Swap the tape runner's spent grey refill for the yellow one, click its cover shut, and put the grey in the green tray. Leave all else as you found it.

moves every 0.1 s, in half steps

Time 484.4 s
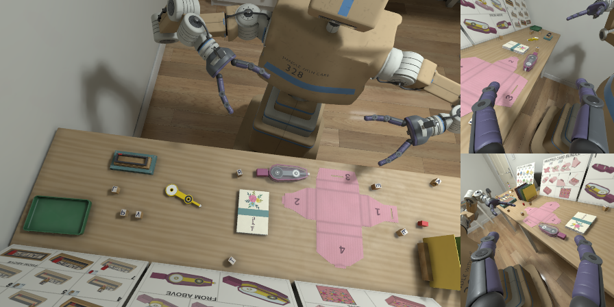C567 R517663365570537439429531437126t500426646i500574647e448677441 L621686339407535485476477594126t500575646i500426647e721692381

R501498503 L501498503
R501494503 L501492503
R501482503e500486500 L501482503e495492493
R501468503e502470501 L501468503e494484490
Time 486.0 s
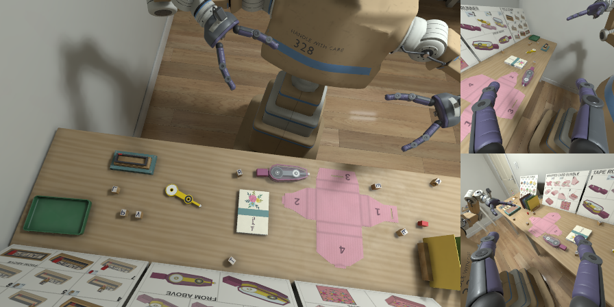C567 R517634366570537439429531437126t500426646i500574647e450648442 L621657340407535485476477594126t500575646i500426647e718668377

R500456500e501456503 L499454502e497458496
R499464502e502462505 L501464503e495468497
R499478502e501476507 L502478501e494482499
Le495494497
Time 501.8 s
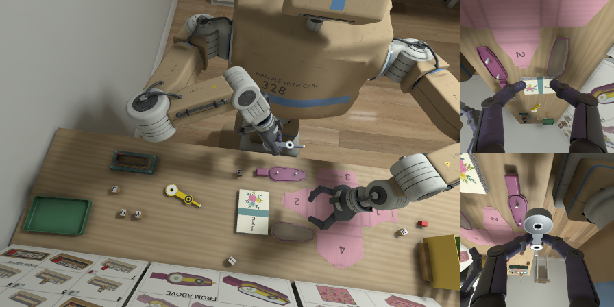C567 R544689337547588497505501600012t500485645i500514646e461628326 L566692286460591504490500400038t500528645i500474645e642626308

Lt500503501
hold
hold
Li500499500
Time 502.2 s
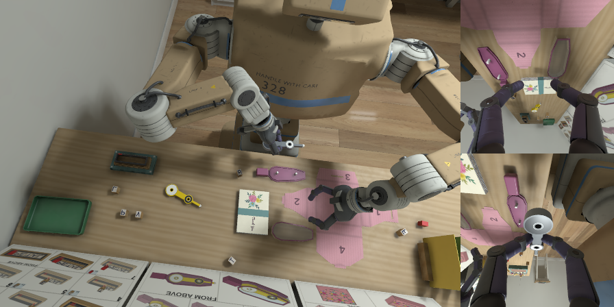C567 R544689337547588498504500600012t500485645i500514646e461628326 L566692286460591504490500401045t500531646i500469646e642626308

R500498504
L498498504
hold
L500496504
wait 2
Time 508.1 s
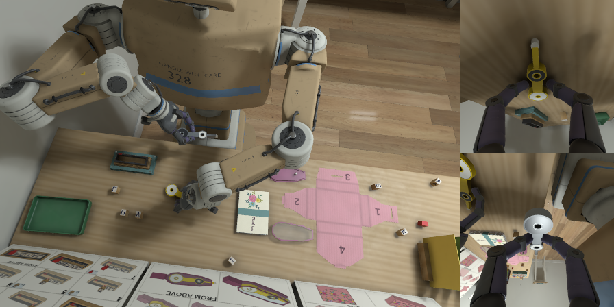C567 R475690344547588498503500600012t500485645i500514646e392628332 L467718301462590520453500412029t500524646i500478647e540639314

Lt500494500i500506500
Lt500496499i500503499
Lt500491497i500512496
Lt500495500i500505500
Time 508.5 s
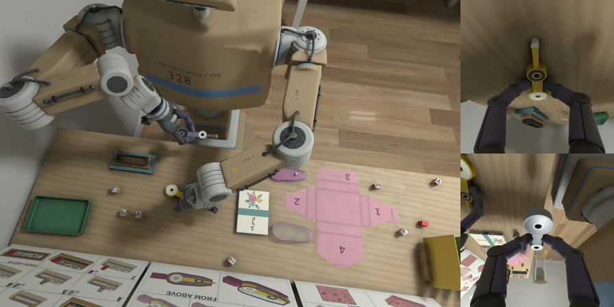C567 R475690344547588498503500600012t500485645i500514646e392628332 L467718301462590520453500412019t500518645i500483645e540639314

Lt500497501i500502501
Lt500499500i500502500
Lt500494497i500511495
Lt500489494i500519491
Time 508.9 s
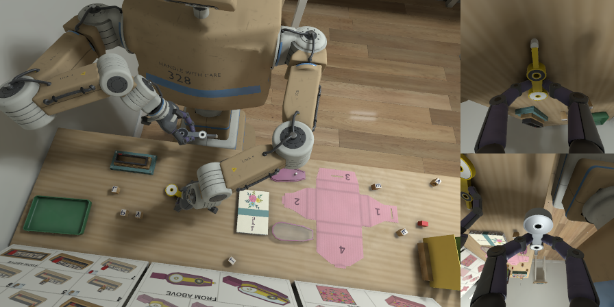C567 R475690344547588498503500600012t500485645i500514646e392628332 L467718301462590520453500412014t500516645i500485646e540639314

Lt500488495
Lt500487495i500519492
hold
hold
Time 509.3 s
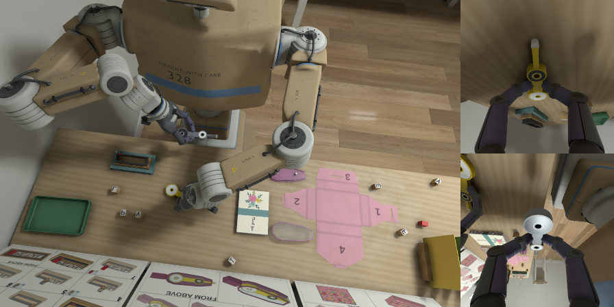C567 R475690344547588498503500600012t500485645i500514646e392628332 L467718301462590520453500412012t500515645i500486645e540639314

L501476503
L504452505
L517440507500498500500
L534444509500496500500
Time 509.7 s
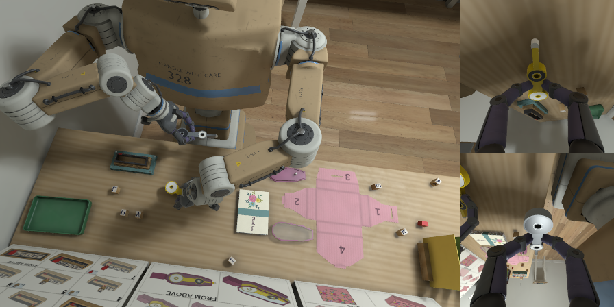C567 R475690344547588498503500600012t500485645i500514646e392628332 L469709301462590519454499411012t500515645i500486645e542635313

L562456515500492500500
L588468522502488501500
L604478526502486501500
L606482527503486499500e612498511
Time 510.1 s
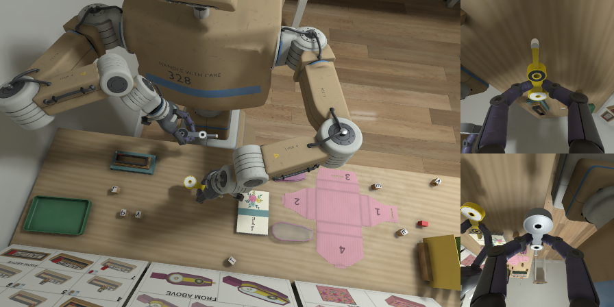C567 R475690344547588498503500600012t500485645i500514646e392628332 L484704305460590516460499408012t500515645i500486645e562633313

L608486527501484498500e613492521
L608488527501484498500
L608490527503486499500
L608494527503486499500
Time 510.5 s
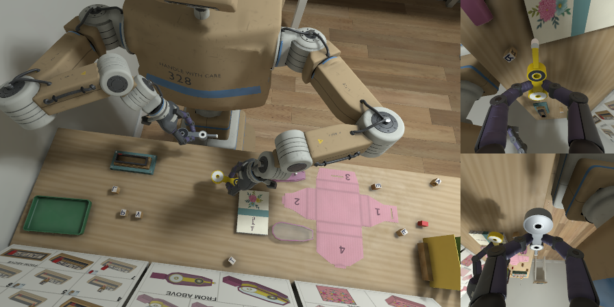C567 R475689344547588498503500600012t500485645i500514646e392628332 L506701310459590512471499404012t500515645i500486645e586632319

L608500527503486499500
L609502526501486498500
L604504526500486500500
L602508525500486500500
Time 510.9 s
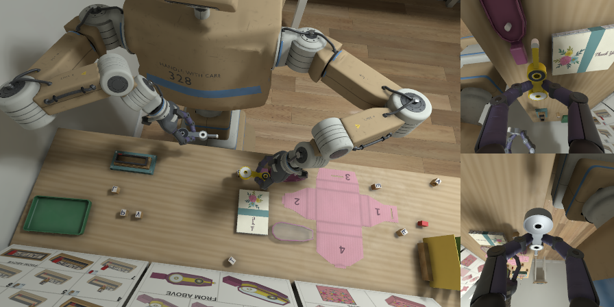C567 R475689344547588498503500600012t500485645i500514646e392628332 L529702315457590507482499402012t500515645i500486645e607634334

L603510527503486499500
L601512526501486498500
L596512524501486498500
L584514522501488498500
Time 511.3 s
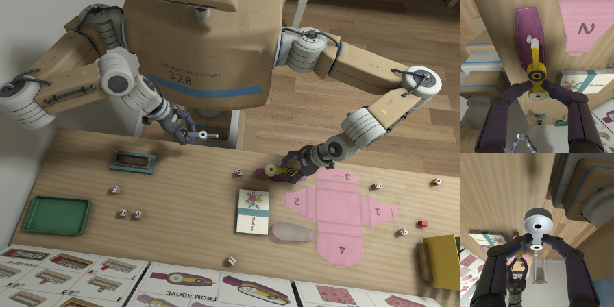C567 R475689344547588498503500600012t500485645i500514646e392628332 L553705320457590503493500400012t500515645i500486645e621637353

L553522515501492498500
L523530508
L505520503
hold
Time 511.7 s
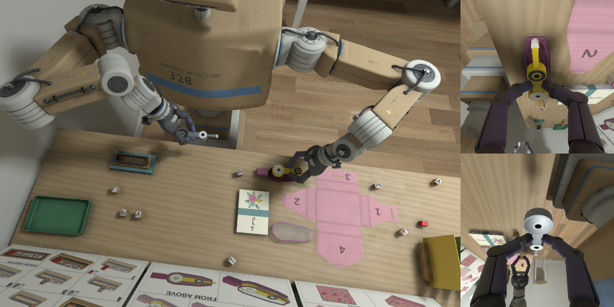C567 R475690344547588498503500600012t500485645i500514646e391629332 L558710322457590502496500400012t500515645i500486645e623639360

L499498502
hold
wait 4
L495496502
hold
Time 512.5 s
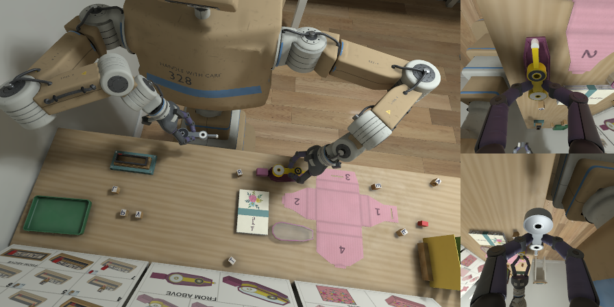C567 R475690344547588498503500600012t500485645i500514646e392628332 L558710322457590502496500400012t500515645i500486645e623639360

hold
hold
L497502501499498502500
L497508501
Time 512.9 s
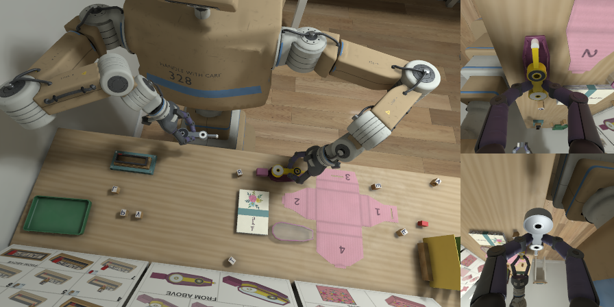C567 R475690344547588498503500600012t500485645i500514646e392628332 L557711321457590501496500400012t500515645i500486645e623639360

L499514502497500501500
L498516504
L498520504499500502500
L499520502
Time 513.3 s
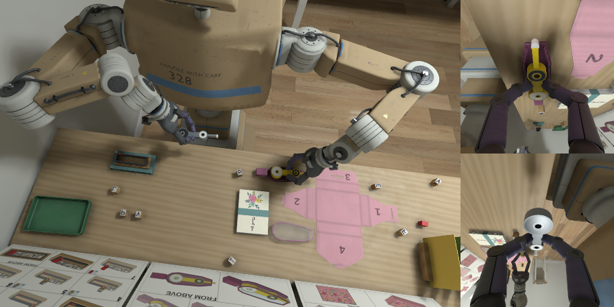C567 R475690344547588498503500600012t500485645i500514646e392628332 L557715322456590501496499400012t500515645i500486645e624640360

L499512502
hold
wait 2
Lt500494498i500510497
Lt500501500i500501500
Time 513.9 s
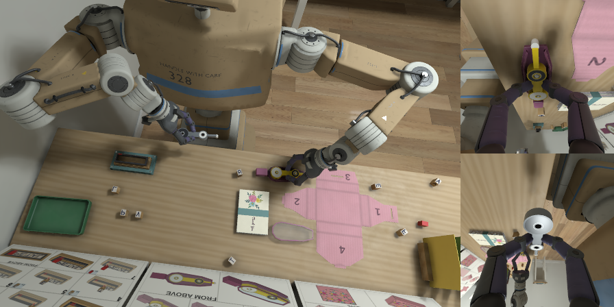C567 R475690344547588498503500600012t500485645i500514646e392628332 L557716322456590501496499400012t500515645i500486645e624641360

Lt500502500i500498500
hold
hold
hold
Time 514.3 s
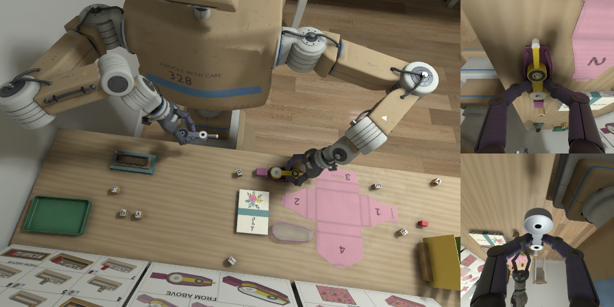C567 R475690344547588498503500600012t500485645i500514646e392628332 L557716321456590501496499400017t500517645i500484645e624641360

L499486502
L499466502e500488500
L497452494t500512500i500488500e497480496
L495448484t500523501i500477501
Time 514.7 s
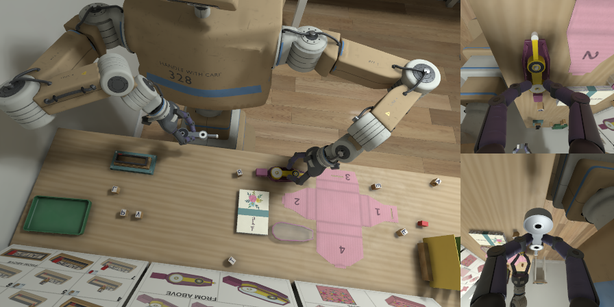C567 R475689344547588498503500600012t500485645i500514646e392628332 L557711321456590500496499400021t500520645i500482645e624639360

L494454460501502498500t500521501i500478501
L491462432501504498500
L486472411499504497500t500505500i500493500
L487482405500504496500
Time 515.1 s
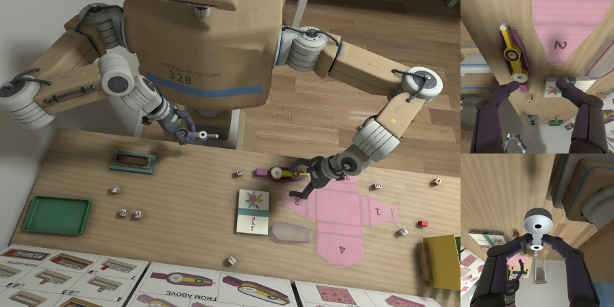C567 R475690344547588498503500600012t500485645i500514646e392628332 L556704310456590502494499400062t500540646i500461646e619636349

L487490405499504497500e444480423
L487500405499504497500e438474424
L487508405497504496500
L489516406
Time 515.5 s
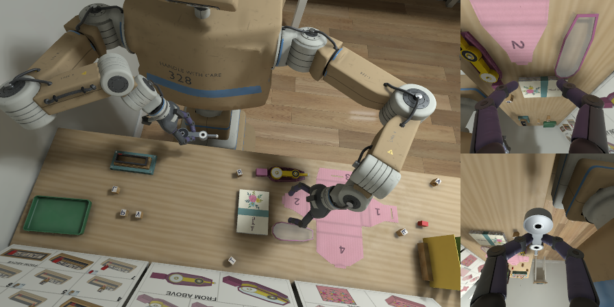C567 R475689344547588498503500600012t500485645i500514646e392628332 L554703287458591504491500400065t500541646i500459646e606631333

L491520418497502496500
L491518436497502496500
L494510460
L498504483
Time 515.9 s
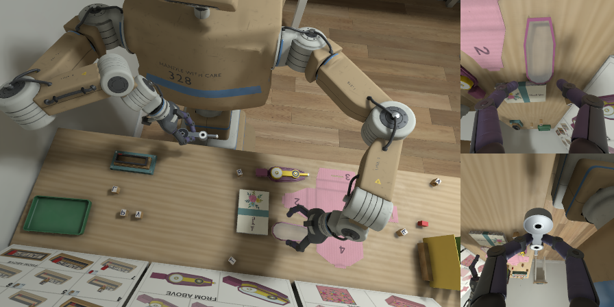C567 R475690344547588498503500600012t500485645i500514646e392628332 L552707273459591504489500401065t500541646i500459646e593631323

hold
hold
hold
hold
hold
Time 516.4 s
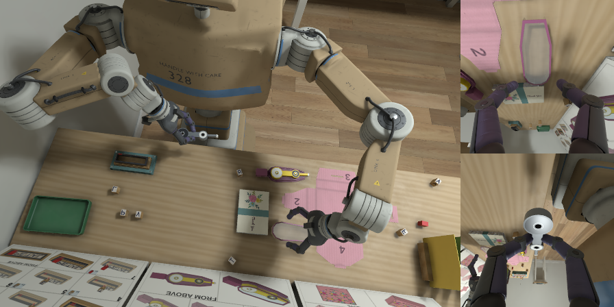C567 R475690344547588498503500600012t500485645i500514646e392628332 L552708273460591504489499401065t500541646i500459646e592631323

hold
L499498506
hold
hold
hold
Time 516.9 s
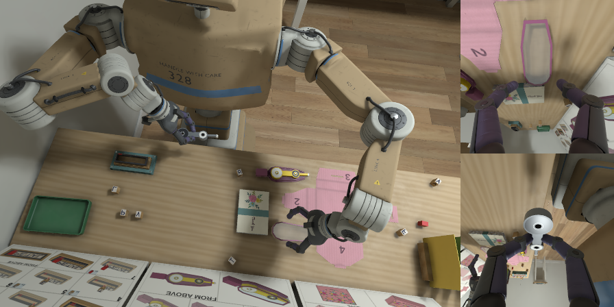C567 R475690344547588498503500600012t500485645i500514646e392628332 L552708273460591504489499401065t500541646i500459646e593632323

L498510504
L498522504
L498530504
L496530503502502501500
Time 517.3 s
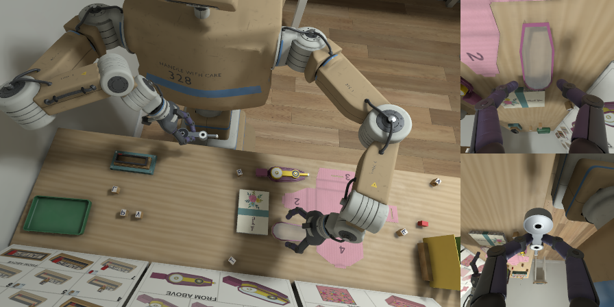C567 R475690344547588498503500600012t500485645i500514646e392628332 L552711273460591504489499401065t500541646i500459646e592634323

L496528503
L498526504
L498514504
L498502504
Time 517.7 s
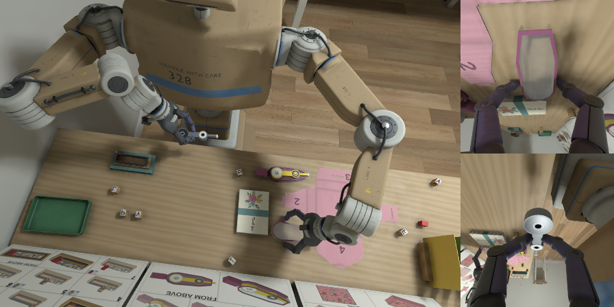C567 R475690344547588498503500600012t500485645i500514646e392628332 L552718273459591505488501401065t500541646i500459646e591637322

hold
Lt500494500i500506500
Lt500496500
Lt500483497i500525495
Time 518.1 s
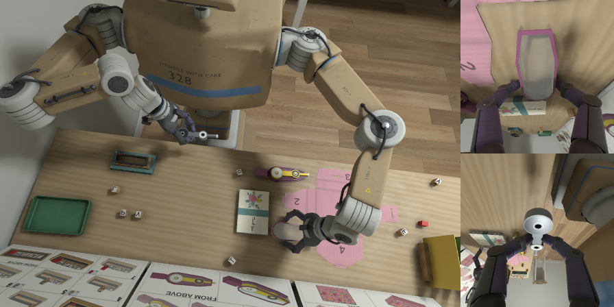C567 R475690344547588498503500600012t500485645i500514646e392628332 L552718273459591505489500401056t500537646i500464646e591637322

Lt500495500i500505500
Lt500496500i500505500
Lt500480495i500527492
Lt500467488i500546479
Lt500463485i500551474
Lt500465487i500549477
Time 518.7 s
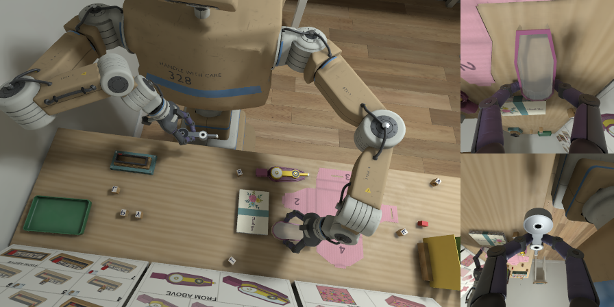C567 R475690344547588498503500600012t500485645i500514646e392628332 L552718273459591505489500401049t500533645i500467646e591637322

Lt500468489i500546480
Lt500470490i500543482
Lt500472491i500541484
Lt500473491i500540484
L498492504t500474492i500539485
L499474506
L499454511
L498446529
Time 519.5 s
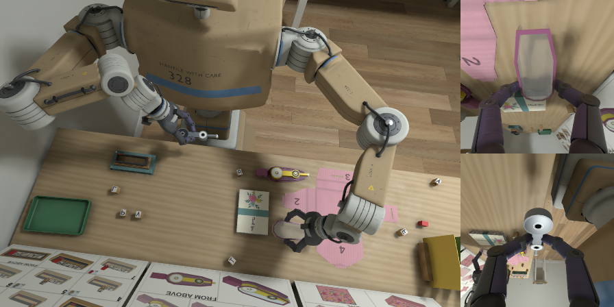C567 R475690344547588498503500600012t500485645i500514646e392628332 L552715273459591505489500401049t500533645i500467646e592635323

L500450552501498498500
L499464579501496498500
L500476599500496500500
L500486611
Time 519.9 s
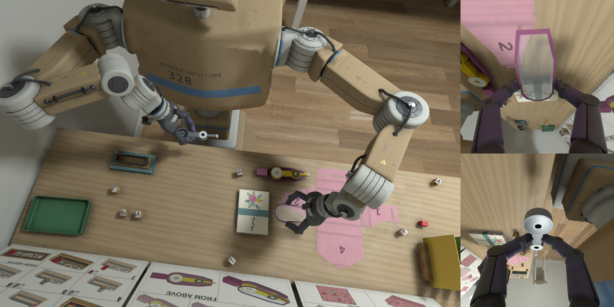C567 R475690344547588498503500600012t500485645i500514646e392628332 L552706288460592503491500400049t500533645i500467646e606633333

L501486614502498501500
L499486613502496501500
L499488613502496501500e548502568
L497500600502496501500e534500559
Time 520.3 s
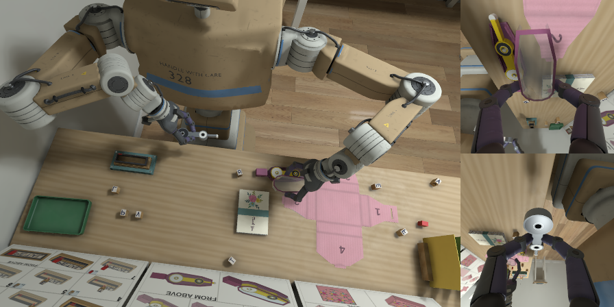C567 R475690344547588499503500600012t500485645i500514646e392628332 L553704310460592501494499400049t500533645i500467646e618635348

L494512588e525508547
L493528551
L494536520
L496526503
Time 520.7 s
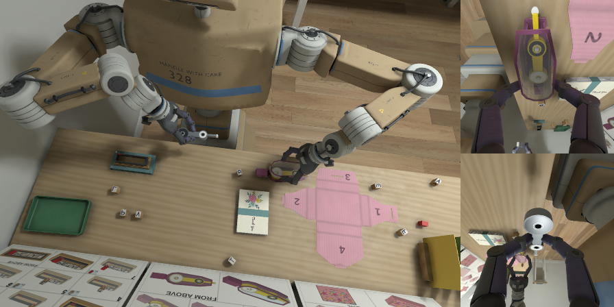C567 R475690344547588498503500600012t500485645i500514646e392628332 L552709322460591502495500400049t500533645i500467646e621637354

L497506501502498501500
hold
L498496504500500500500
hold
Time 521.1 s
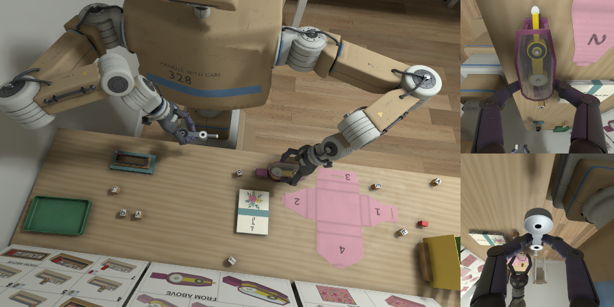C567 R475690344547588498503500600012t500485645i500514646e392628332 L552710322459591502496500400049t500533645i500467646e621637354

hold
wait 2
L497496501
hold
L498496499
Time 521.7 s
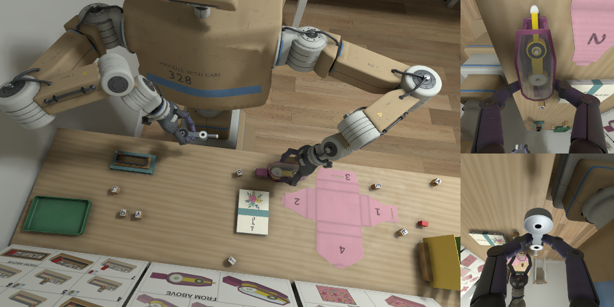C567 R475690344547588498503500600012t500485645i500514646e392628332 L551710322459591502495500400049t500533645i500467646e621637354

hold
hold
hold
L499506502
L500516500499500497500
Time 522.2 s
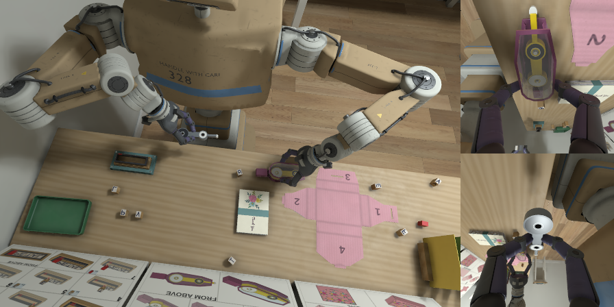C567 R475690344547588498503500600012t500485645i500514646e392628332 L552711321459591502495500400049t500533645i500467646e621637354

L500522500
L499518502
L499514502
L498510504
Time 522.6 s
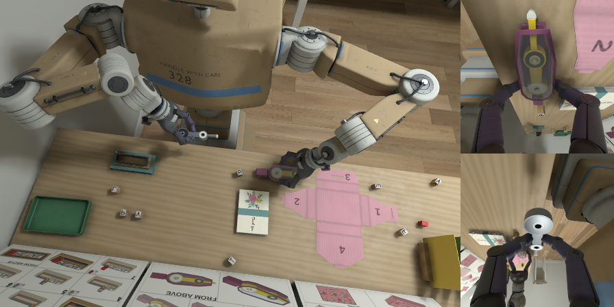C567 R475690344547588498503500600012t500485645i500514646e392628332 L552716321460592502495500400049t500533645i500467646e620639353

hold
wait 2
L499502502
L499508502
L499510502
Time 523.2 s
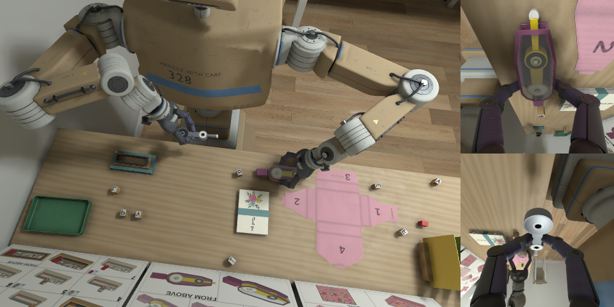C567 R475689344547588498503500600012t500485645i500514646e392628332 L552716321460592502495500400049t500533645i500467646e620639353

L499514502
L499516502
L498516504
Lt500473491i500540485
Lt500472491i500541484
